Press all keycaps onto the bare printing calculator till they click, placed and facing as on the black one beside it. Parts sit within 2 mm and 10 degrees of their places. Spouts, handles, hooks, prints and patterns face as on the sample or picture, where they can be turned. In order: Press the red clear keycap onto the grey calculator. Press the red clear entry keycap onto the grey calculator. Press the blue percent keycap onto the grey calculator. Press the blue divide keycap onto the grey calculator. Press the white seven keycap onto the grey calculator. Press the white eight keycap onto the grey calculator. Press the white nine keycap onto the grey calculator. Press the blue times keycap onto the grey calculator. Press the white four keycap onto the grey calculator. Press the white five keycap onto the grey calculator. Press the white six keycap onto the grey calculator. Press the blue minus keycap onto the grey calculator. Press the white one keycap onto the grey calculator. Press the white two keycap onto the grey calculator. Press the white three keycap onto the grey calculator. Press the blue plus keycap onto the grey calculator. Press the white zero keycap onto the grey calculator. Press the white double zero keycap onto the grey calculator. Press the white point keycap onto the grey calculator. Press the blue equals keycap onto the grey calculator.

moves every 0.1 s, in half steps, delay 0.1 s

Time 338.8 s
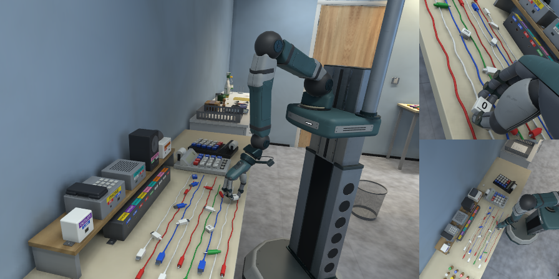C520 R531636479500599490409495459019t515528624i524562625m507561625e552496500

R486476615497530508500
R482494623497534508500
R482500625499536508500
R484502627499536508500
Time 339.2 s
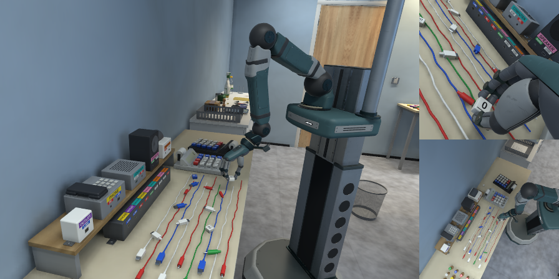C520 R527631503492599488402490481019t515528624i524562625m507561625e545495516

R486502627498538510500
R484502627500538510500
R484502623501536508500
R487502603501530506500
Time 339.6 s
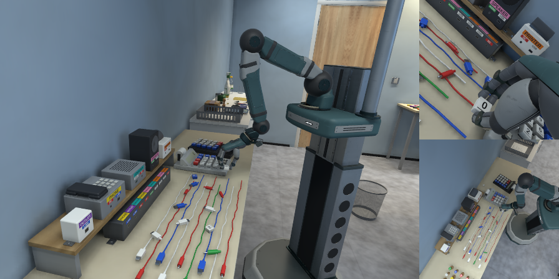C520 R524631528483598491402484508019t515528624i524562625m507561625e541499536

R491504580501522506500
R494514548501514504500
R498522522
R499516508
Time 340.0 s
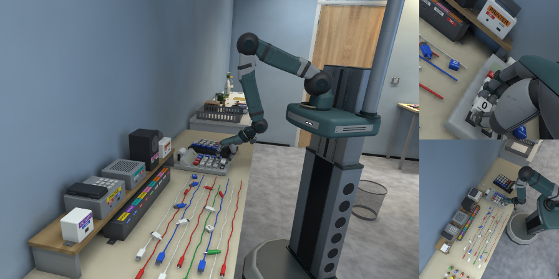C520 R522633542478597493404480522019t515528624i524562625m507561625e539503545

hold
hold
hold
R500502500502498500500
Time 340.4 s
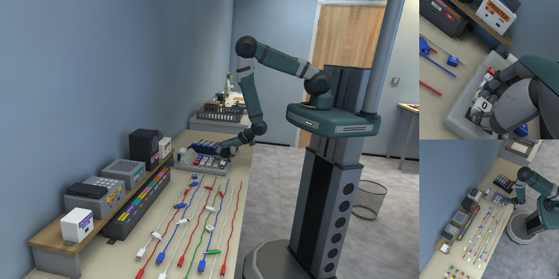C520 R522634543478597494404480522019t515528624i524562625m507561625e539504546

R498506500504496499500
R498512500
R498516500
R500514500
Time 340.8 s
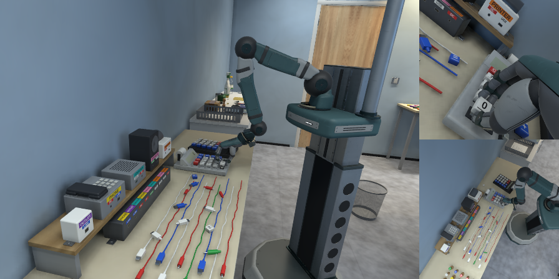C520 R522636543479598495404480519019t515528624i524562625m507561625e538506546

R500508500
hold
hold
R500502498500500502500t500507498i500497499m499497499
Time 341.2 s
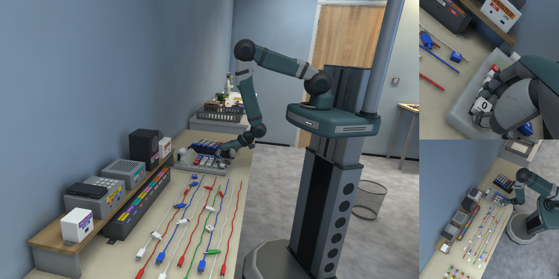C520 R522638543479598495404480520019t515528624i524562625m507561625e538507546

R500500498501500504500t500502500i500499500m500499500
R502500500501500506500t500499500i500501500m500501500
R502498500501500506500t500497500i500503500m501503500
R500496500t500495500i500505500m500506500
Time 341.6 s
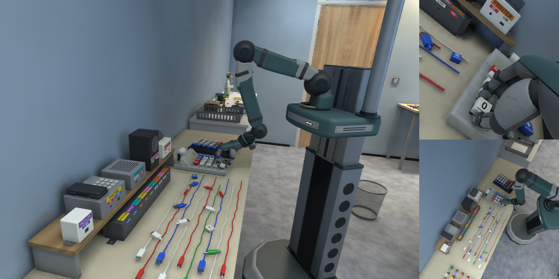C520 R522638543476597496405477519021t515526624i524563626m507562625e537509546

R500492498t500492500i500510500m500510500
R507490497502496490500t500496500i500508500
R514488498505492479500i500505500
R521488497507488469500t500501500
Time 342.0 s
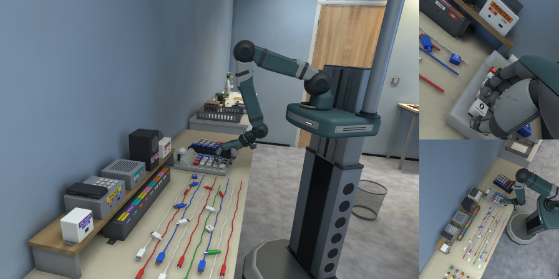C520 R523636542480598496403480517036t515520624i524572626m507572625e539504545

R523490496508488465500
R517498497504490474500
R508508499502496488500
R502522500501498496500
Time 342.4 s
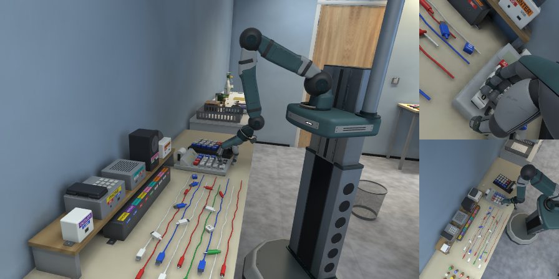C520 R528635542499600500400499509036t515521624i524572626m507573625e543496544

R500530500
R502530500m499501501
R504532501
hold
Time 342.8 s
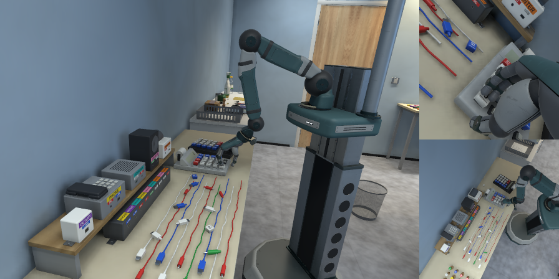C520 R527636542497600500400497509034t515521624i523570624m506570624e541498544

R506528501i501504502m500504502
R506514501i501505503
R506500501i502506503m500505503
R504490501
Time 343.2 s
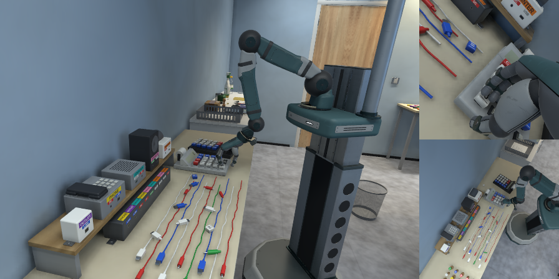C520 R527636542498600500400498509035t515521624i523571625m506572625e542497544

R502486502
R500488502i500500499m500499499
Ri499498499
Rm500498499
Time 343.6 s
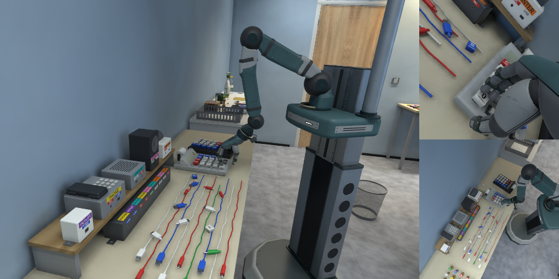C520 R528634542500600500400500509038t515521624i525574626m506574626e544494544

hold
R500498498t500494500i500505500m500505500
R500488490500498500500
R496480475500492500500
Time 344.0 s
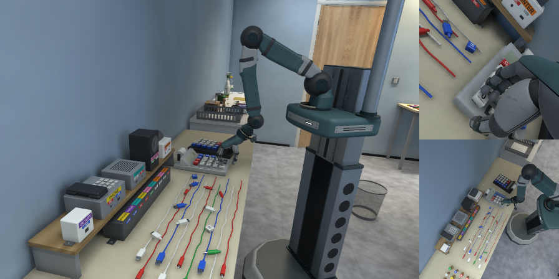C520 R528634541500600500400500509041t515519624i524575626m506575626e544493543

R491484444500482500500
R486494413500474502500
R481500392498470502500
R481500381498468500500
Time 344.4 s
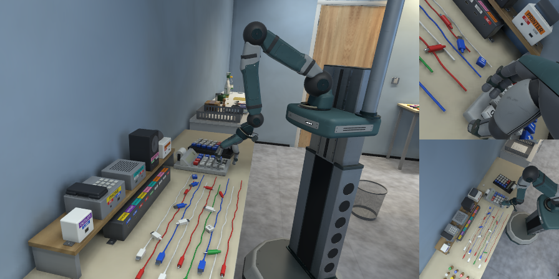C520 R525631528500600500400500494047t515515624i524578626m506578626e546491531

R481500379498468500500
R481500377498468502500
R482500375498470502500
R482500375498472502500
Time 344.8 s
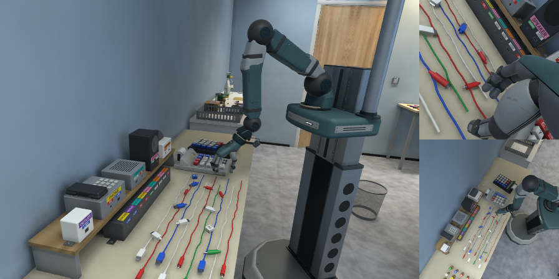C520 R521631503499600499404499471048t515515624i524578626m506578626e549490514

R481500377498474502500
R481500377498476500500
R481500377498478500500
R483500378498480502500
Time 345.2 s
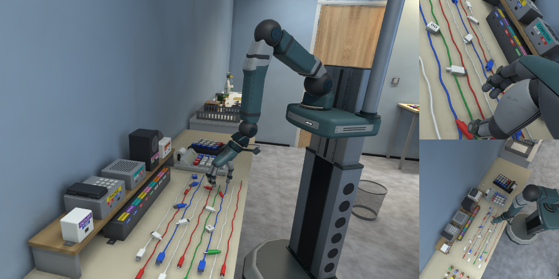C520 R516631477499600498412499453048t515515624i524578626m506578626e554492501

R483500380496482501500
R483500380498482500500
R483500380498484500500
R482506384498486502500
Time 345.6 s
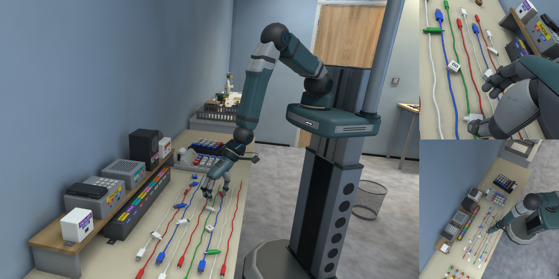C520 R512631452500600497419498442048t515515624i524578626m506578626e558497490

R487528405498488502500
R491548430498492502500
R494550461
R498538486
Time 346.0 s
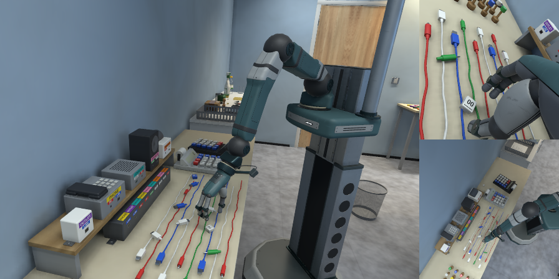C520 R509638434500600496424497436048t515515624i524578626m506578626e558508483

R502518498
R502506500
R500500500500500500500
hold
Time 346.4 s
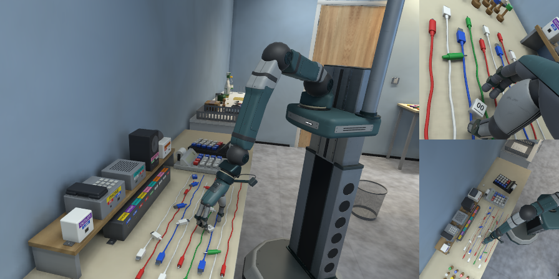C520 R509642433500600496424497436048t515515624i524578626m506578626e557511482

hold
R496508501t500507500i500494500m500495500
R494516501
R494522501i500494500m500495500
R496520499t500505500i500493500m500495500
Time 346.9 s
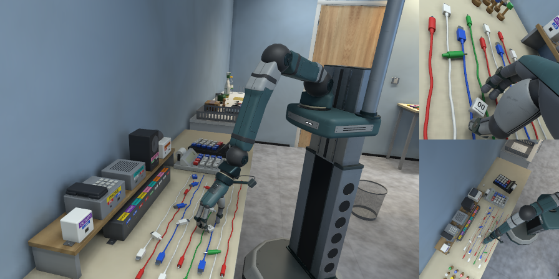C520 R508644433500600496424497436038t515521624i524573626m506574626e557514482

R498512500t500504500i500493500m500495500
R498504500t500504500i500493500m500495500
R498500500t500504500i500493500m500495500
R498498500t500504500i500493500m500495500
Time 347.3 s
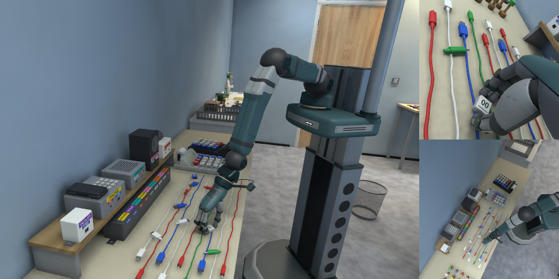C520 R508646433499600496423497436026t515525624i524565626m506568626e556515482

Rt500504500i500493500m500495500
Rt499500500i500498499m500494500
R500500500m500494500
Rt500504499i499495499m500499499
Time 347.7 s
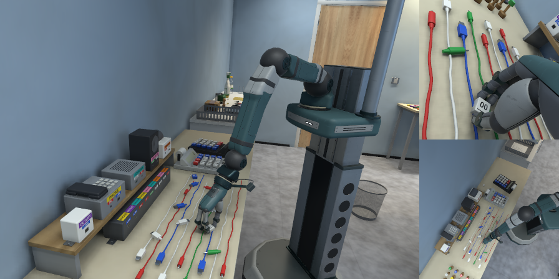C520 R508646432499600496423497436021t515526625i524561626m506562626e556515482

Rt501510498i499494499m500499499
Rt501514497i499492499m500498498
Rt502513497i499493498
Rt502511497m500496498
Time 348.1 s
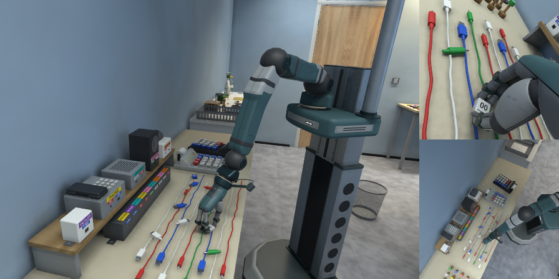C520 R508646432499600496423497436019t514527625i525560626m506563625e556515482

hold
hold
R499484504
R500464512500502500500
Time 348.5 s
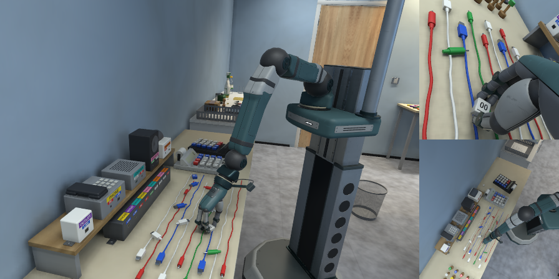C520 R508646433500600496423497436019t515527624i525559626m506562625e556514482

R504438537498506502500
R510426566498510502500
R513444595497512504500
R514474612497516504500
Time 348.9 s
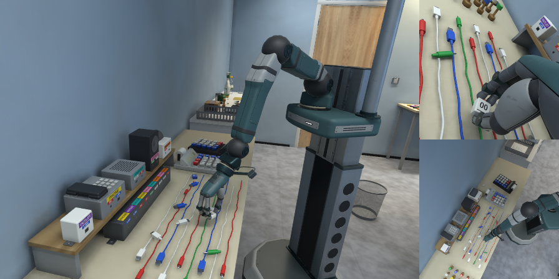C520 R509633442498600494420495440019t515527624i525559626m506562625e557499489

R515494620497518504500
R515500622499520504500
R517500622499520504500
R515500622499522504500
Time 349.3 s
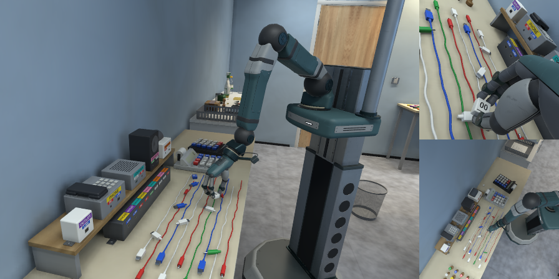C520 R512631467494600493413491451019t515527624i525559626m506562625e553495499

R515502624499524504500
R515502622499526504500
R515502622499526504500
R515502622499528504500
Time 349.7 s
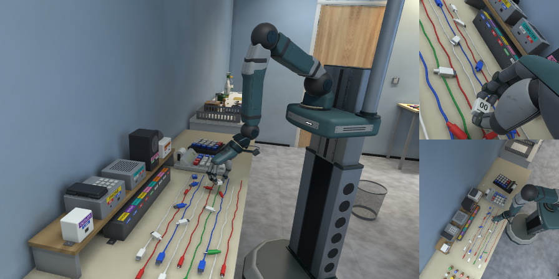C520 R516631493489599493406488467019t515527624i525559626m506562625e548494512

R515500624499530504500
R515500624499532504500t503511498i498492497m500497499
R515500624501532506500
R515502622501534506500
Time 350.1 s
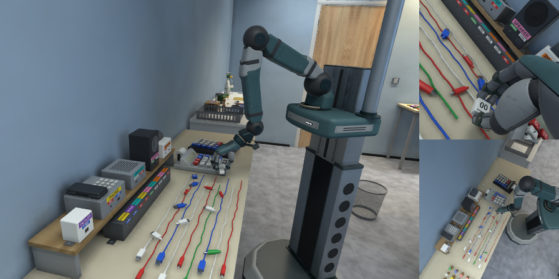C520 R519631518485599495402484489019t515527624i524559626m506562625e542497528

R517502622501534504500
R517500618501534504500
R512500599501530504500
R508502574502522502500
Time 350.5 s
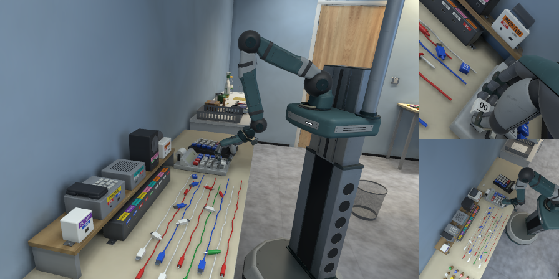C520 R523631543480598499403481514019t515527625i524559626m507562625e541499546

R505512543502512502500
R503520521
R501516506
hold
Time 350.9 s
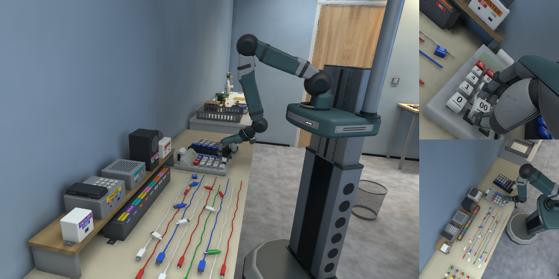C520 R524634550479598501404479521019t515527625i524559626m507562625e540503551

R500500502500500500500
R500500502
hold
Rm500498500
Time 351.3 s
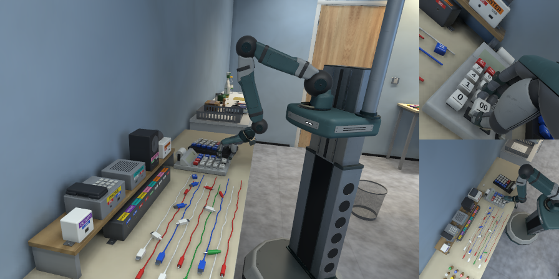C520 R524634551479598501404479521019t515527625i524559626m507562625e540503552

R500502502492508501500
R499504506479522505500
R499508506477524504500
R499514504486514502500
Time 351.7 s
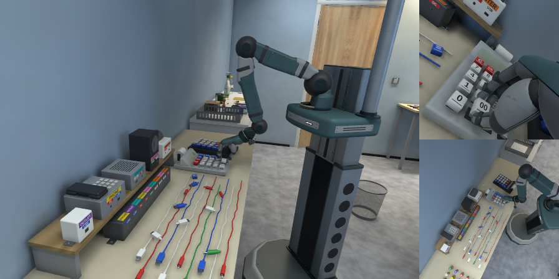C520 R523635551477597494408480533019t515527625i524559626m507562626e540505553

R500516500
R500510500
R500506500
hold
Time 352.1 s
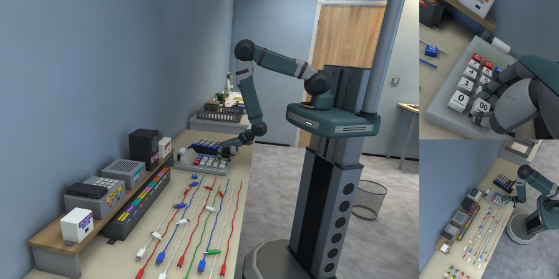C520 R523637551477597491409481537019t515527625i524559626m507562626e539507553

hold
R500500500500500502500t502508498i499494498m500499499
R502500500501500504500t501503500i500498500m500499500
R502500500501500506500t500499500i500501500m500501500
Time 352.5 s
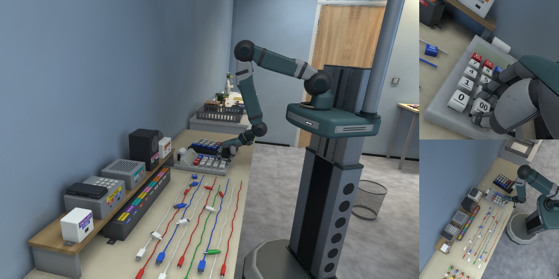C520 R523637551476597492409480537019t515527625i524560626m507562625e538508554

R500500500501500506500t500497500i500503500m500503500
R500496500t500495500i500505500m500505500
R502492498500500500500t500491499i499514499m500510500
R507490497504494490500t500495500i499511500
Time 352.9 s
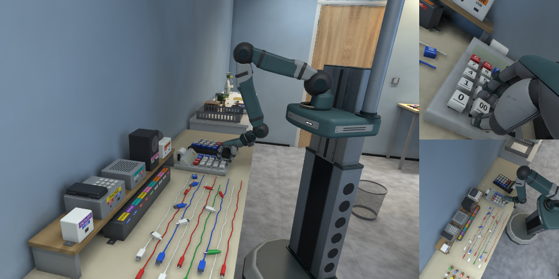C520 R523637551473596492410477537027t515523625i525564626m507566626e538509554

R513490494510486477500t500499500m500505500
R520488491513478468500t500502500i500501500
R524490492514474464500
R517498495508482473500
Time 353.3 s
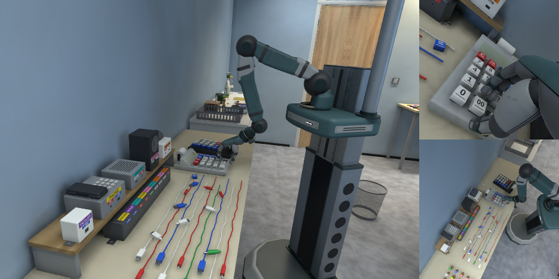C520 R527635550490599497403491524038t515520625i524573626m507573626e543497551

R509508497504490486500t500501500
R502522498
R498528500500500498500
R502530500i500501500
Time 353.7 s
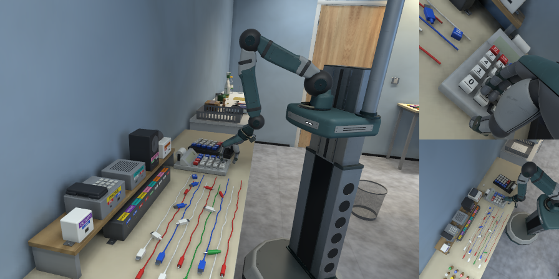C520 R529636549499600501402499517035t515521625i524571625m507571625e543497551

R504532501
Ri500503501m500503501
R506526501i501504502m500505502
R506514501i501505503
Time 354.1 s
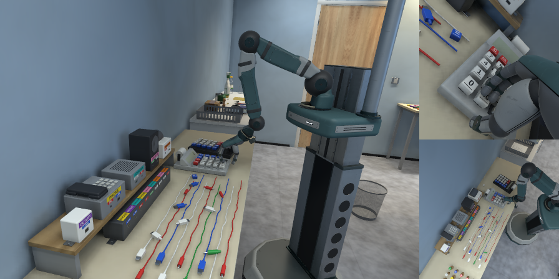C520 R529637549497600500402497518033t515521625i523569624m506569624e542498551

R506498501i501506503m500506503
R504490501
R500486500m500502501
R500486502i500499499m500498499
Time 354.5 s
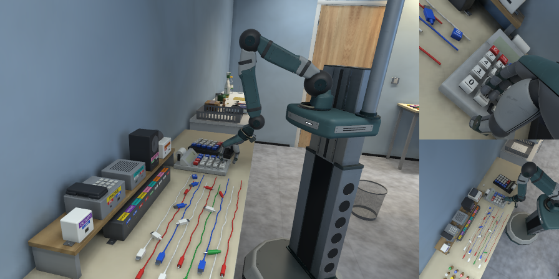C520 R529635549500600500402500518039t515521625i524575627m506575626e544495550

Ri500497499
hold
hold
R489478504t500494500i500506500m500505500
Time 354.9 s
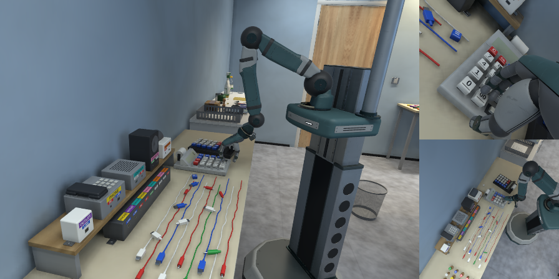C520 R529634549500600500402500518037t515521625i524573626m506573625e545494551

R473458514500502500500
R447446530500504500500
R418446546502506502500m500502500
R398464555502508502500
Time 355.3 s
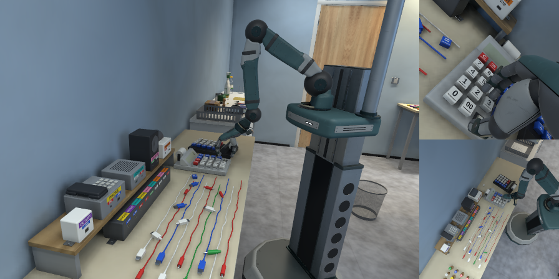C520 R521625554500600501402500520047t515516625i524578626m506578625e552483552

R391486559502508500500
R389498561502506500500
R391500561502506502500
R391500561502504502500
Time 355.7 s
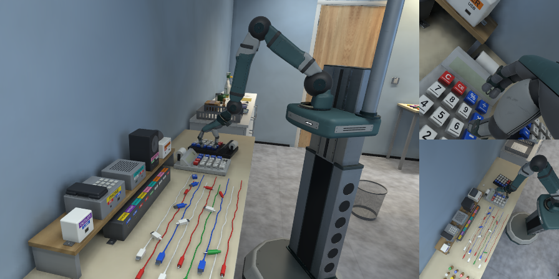C520 R498622566500600501403499525048t515515625i524579626m506578625e551486556

R391500561502504502500
R391502561502504502500
R391508559
R391530560504502503500
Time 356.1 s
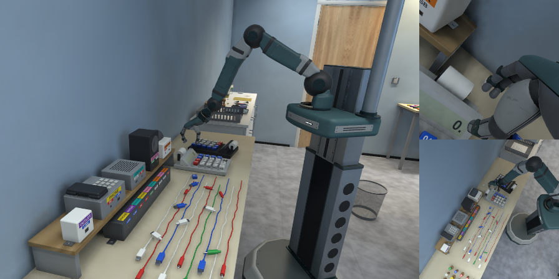C520 R474622579499600502404499528048t515515625i524579626m506578625e546496560

R395556558
R411578551502502502500
R431584538
R462564522
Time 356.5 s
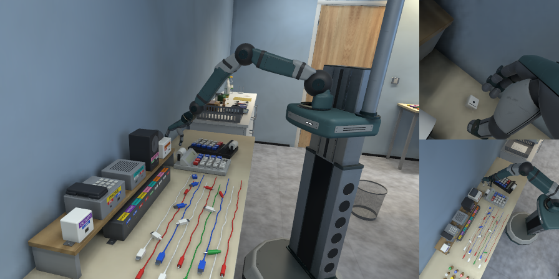C520 R454635591499600503404499529048t515515625i524579626m506578625e538520565

R487538508501500504500
R498516502
hold
hold
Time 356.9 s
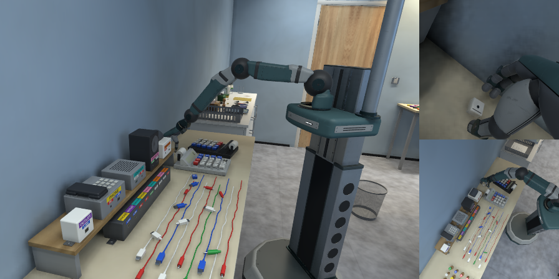C520 R450641593498600504404497529048t515515625i524579626m506578625e538526565

hold
R498510500t500506500i500494500m500495500
R496518501
R496522501i500494500m500495500
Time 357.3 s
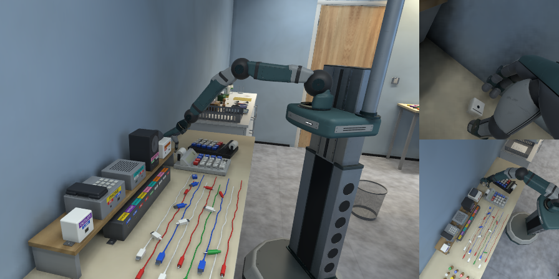C520 R450643593498600504404497529043t515518625i524576626m506576625e537529565

R498520502t500505500i500494500m500495500
R498512500t500504500i500494500m500495500
R500506500t500504500i500494500m500495500
R498500502t500505500i500494500m500495500
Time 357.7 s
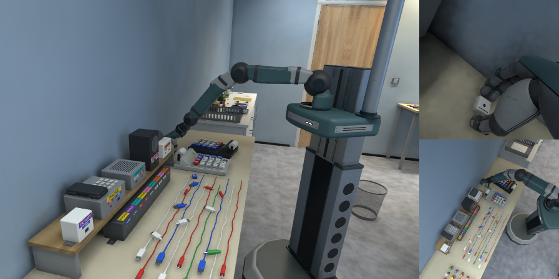C520 R449646593498600504404497529031t516523625i524568626m506570625e537532565

Rt500505500i500494500m500495500
Rt500505500i500494500m500495500
Rt499505500i500493500m500495500
Rt499501500i499498500m500499500
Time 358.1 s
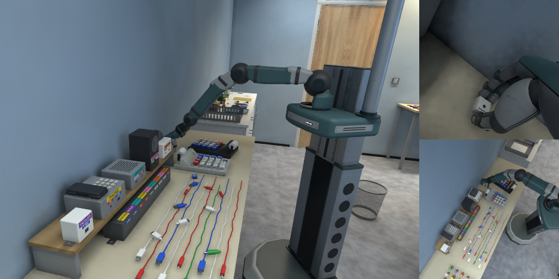C520 R449646593498600504404497529021t516527625i524562626m506565626e537532565

Rt500505499i499497499m500498499
R500498500t501510497i499496498m500497498
R500486498t501511497m500496498
R507468495t501512497i499494498m500495498
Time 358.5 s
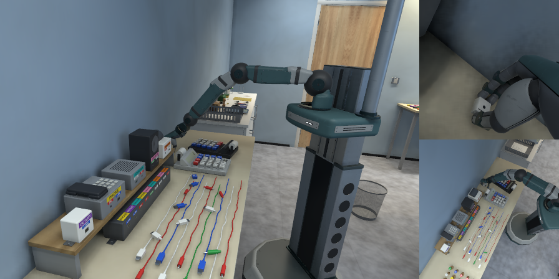C520 R449646593498600504404497529019t515528625i524561626m506564625e537531565

R533434485500500502500i499493498
R559408473501500504500
R587414461501498504500
R607440452501498504500
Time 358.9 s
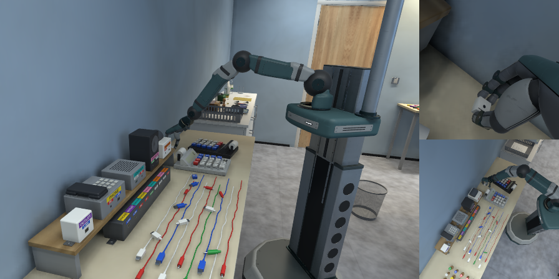C520 R457631589495600505405494529019t515529625i524561626m507564625e541508563

R616470448503498505500
R618490446503496507500
R616500446501496506500
R616502446501498504500
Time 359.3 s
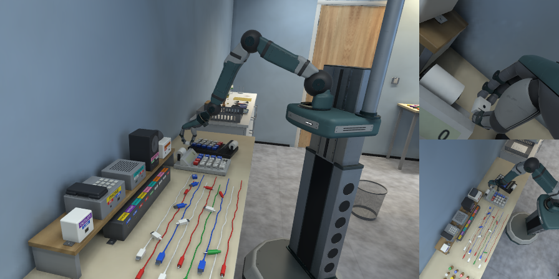C520 R482625578490599507404488527019t515529625i524561626m507564625e547493560

R616502446501496504500
R616502446501496506500
R616502448501496506500
R611506449501496506500
